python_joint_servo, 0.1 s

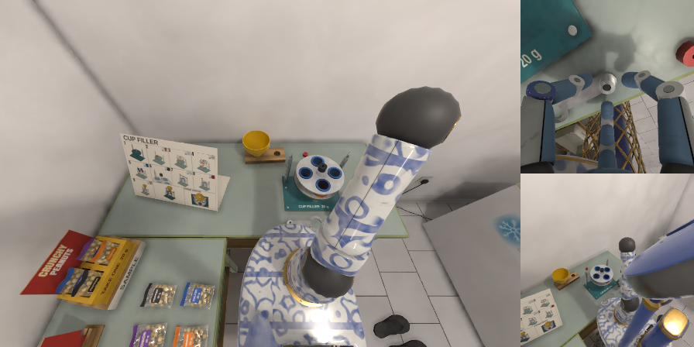R joints 21 30 -27 140 45 19 61, 266 -212 32, 0 0 -100, -86 -50 -1, 41, tips 0 -29 147, 25 14 147, -25 14 147. Torso joints 589. Base. Camera 12 152 757, 57 1 -82, 1 -100 0
arm.servo_j([0.369, 0.516, -0.475, 2.437, 0.789, 0.331, 1.064])
arm.gripper.move(0.041)
arm.move_thumb(0.000, -0.029, 0.147)
arm.move_index(0.025, 0.014, 0.147)
arm.move_middle(-0.025, 0.014, 0.147)
torso.move(0.589)
base.move(0.000, 0.000, 0.000)

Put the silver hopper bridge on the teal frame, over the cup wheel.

arm.servo_j([0.434, 0.548, -0.403, 2.436, 0.847, 0.286, 1.005])
arm.move_middle(-0.025, 0.015, 0.146)
